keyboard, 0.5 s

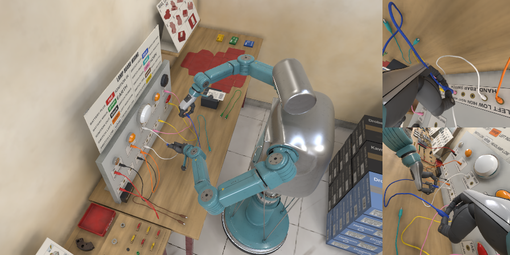R -20 1136 1032, 0 100 0, -85 0 -53, 0, tips 18 36 106, 19 56 107, 7 45 63. L -118 1207 889, -92 2 39, -29 -71 -64, 2, tips 18 -34 106, 19 -56 108, 6 -46 62. Base. Camera 1329, 0 77 64, 100 0 0

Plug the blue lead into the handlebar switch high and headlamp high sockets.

L> a81 f18 w28 q2 l1 x2 thumb 2 -8 -6 index 3 7 -4
